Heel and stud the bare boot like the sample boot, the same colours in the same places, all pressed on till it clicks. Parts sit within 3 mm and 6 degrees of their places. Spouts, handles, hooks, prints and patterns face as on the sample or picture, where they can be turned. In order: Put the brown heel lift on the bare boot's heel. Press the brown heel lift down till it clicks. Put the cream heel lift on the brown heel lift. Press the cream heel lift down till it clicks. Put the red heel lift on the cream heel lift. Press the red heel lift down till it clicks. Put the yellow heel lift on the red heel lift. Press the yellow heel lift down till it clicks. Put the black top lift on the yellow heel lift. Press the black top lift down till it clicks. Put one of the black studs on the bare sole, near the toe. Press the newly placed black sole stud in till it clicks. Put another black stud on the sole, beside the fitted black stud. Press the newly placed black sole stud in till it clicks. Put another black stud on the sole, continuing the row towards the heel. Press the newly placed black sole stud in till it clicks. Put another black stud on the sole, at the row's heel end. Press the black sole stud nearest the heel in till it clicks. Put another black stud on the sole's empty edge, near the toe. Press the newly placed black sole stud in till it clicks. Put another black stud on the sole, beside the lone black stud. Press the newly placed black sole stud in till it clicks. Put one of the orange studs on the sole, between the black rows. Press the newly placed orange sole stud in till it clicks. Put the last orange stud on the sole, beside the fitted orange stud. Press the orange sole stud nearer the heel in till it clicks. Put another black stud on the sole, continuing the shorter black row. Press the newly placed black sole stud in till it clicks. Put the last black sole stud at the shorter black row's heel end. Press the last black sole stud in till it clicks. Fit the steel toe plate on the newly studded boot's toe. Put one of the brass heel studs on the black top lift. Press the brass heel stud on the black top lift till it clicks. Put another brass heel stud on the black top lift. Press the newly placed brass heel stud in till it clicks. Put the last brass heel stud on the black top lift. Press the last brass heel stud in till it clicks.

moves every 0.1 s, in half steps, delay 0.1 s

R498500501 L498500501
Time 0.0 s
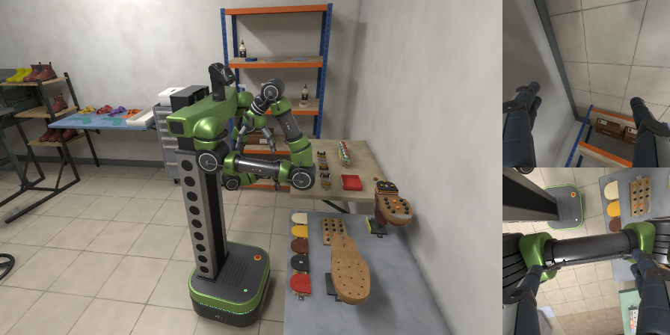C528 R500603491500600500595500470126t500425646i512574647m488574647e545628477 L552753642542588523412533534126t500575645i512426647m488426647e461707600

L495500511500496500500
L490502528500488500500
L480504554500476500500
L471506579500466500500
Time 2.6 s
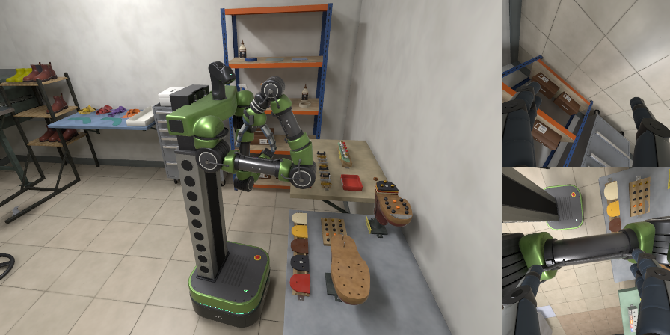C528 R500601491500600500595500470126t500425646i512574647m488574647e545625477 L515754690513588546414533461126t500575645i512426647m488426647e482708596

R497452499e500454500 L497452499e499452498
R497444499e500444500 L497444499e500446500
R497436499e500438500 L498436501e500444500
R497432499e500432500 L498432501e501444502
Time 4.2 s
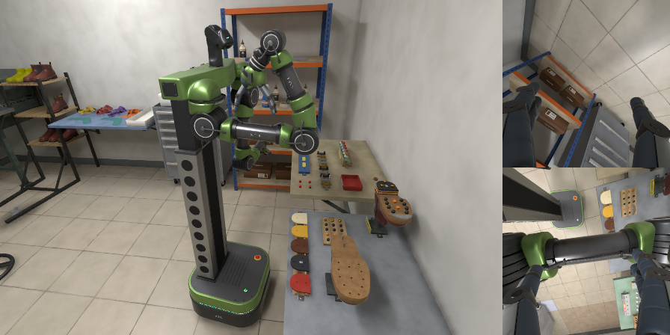C528 R500563491500600500595500470126t500425646i512574647m488574647e545587477 L515716690513588546414533461126t500575645i512426647m488426647e482672596

R497444499e500446500 L498444501e500444500
R497446499e500448500 L498446501e500444500
R497444499e500446500 L497444499e500444500
R496446501e500448500 L497444499e500444500
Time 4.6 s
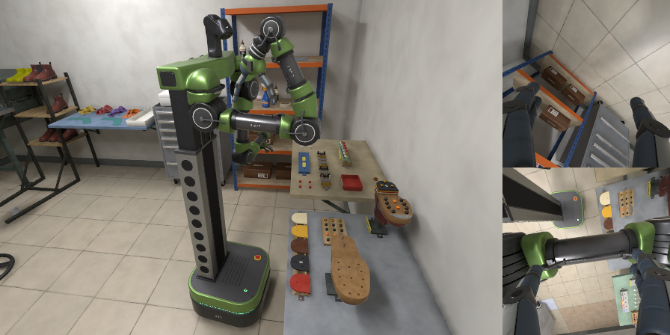C528 R500554491500600500595500470126t500425646i512574647m488574647e545578477 L515707690513588546414533461126t500575645i512426647m488426647e482662596

R496444501e500444500 L497442499e500444500
R496442501e500444500 L497442499e500444500
R497444499e500446500 L498444501e500444500
R497442499e500444500 L498442501e500444500
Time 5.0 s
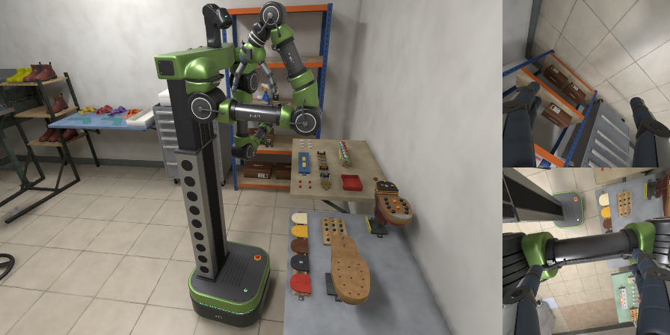C528 R500545491500600500595500470126t500425646i512574647m488574647e545571477 L515698690513588546414533461126t500575645i512426647m488426647e482655596

R497444499e500446500 L498444501e500444500
R497444499e500446500 L497444499e500444500
R497446499e500448500 L497446499e499444498
R497446499e500448500 L497446499e499444498
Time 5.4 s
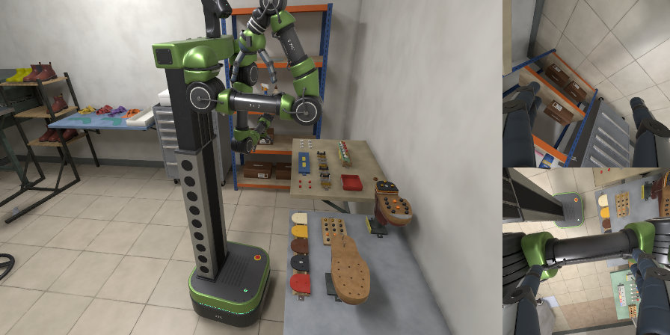C528 R500535491500600500595500470126t500425646i512574647m488574647e545560477 L515688690513588546414533461126t500575645i512426647m488426647e482644596

R496444501e500444500 L499444498e500444500
R496442501e500444500 L500442500e500444500
R496442501e500442500 L500442500e500444500
R497444499e500446500 L498444501e500444500
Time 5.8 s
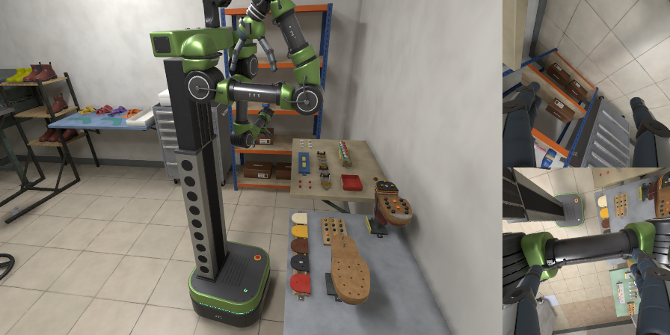C528 R500526491500600500595500470126t500425646i512574647m488574647e545550477 L515679690513588546414533461126t500575645i512426647m488426647e482635596

R497448499e500450500 L497446499e500444500
R497452499e498456501 L497452499e499444498
R497460499e498462501 L497460499e499448498
R497468499 L497470499e499460498
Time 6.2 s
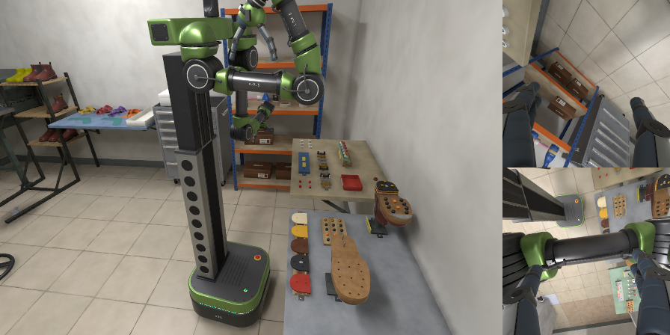C528 R500518491500600500595500470126t500425646i512574647m488574647e545542477 L515671690513588546414533461126t500575645i512426647m488426647e482625596

R496478501 L497478499e500476500
hold
hold
hold
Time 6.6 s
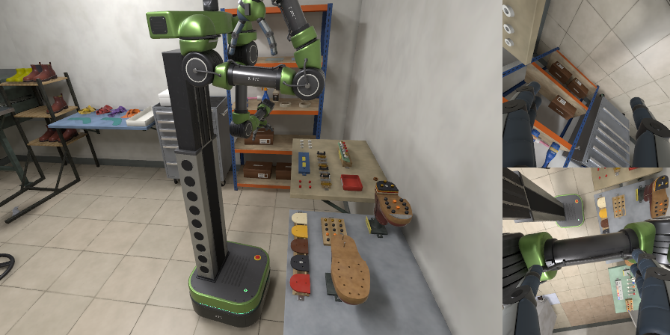C528 R500515491500600500595500470126t500425646i512574647m488574647e545540477 L515668690513588546414533461126t500575645i512426647m488426647e482622596

R497498499 L498498501
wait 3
R496500501501500502500
R496500501501498504500
R496502501503496508500
R494504502503492512500
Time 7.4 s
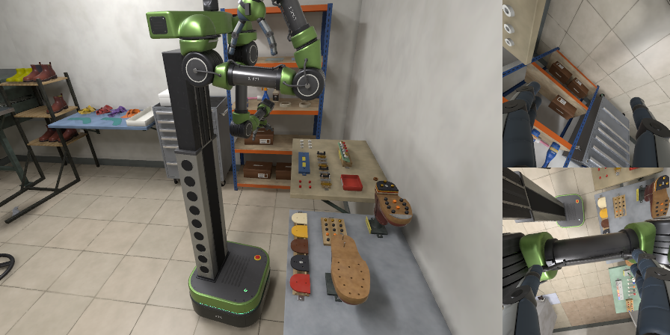C528 R500515491499600500595501470126t500425646i512574647m488574647e545541478 L515668690513588546414533461126t500575645i512426647m488426647e482622596

R492506503507490517500
R491508504507488522500
R491508504508486526500
R491510504508486531500
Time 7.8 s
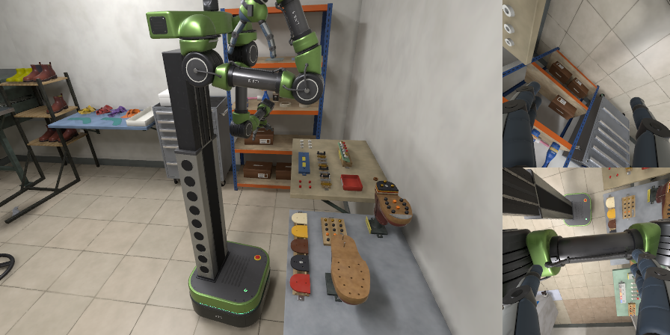C528 R499517491488599503596512476126t500425646i512574647m488574647e545547480 L515668690513588546414533461126t500575645i512426647m488426647e482622596

R491510504511484536500
R492510503514482539500
R491508501514478543500
R493508500515478548500
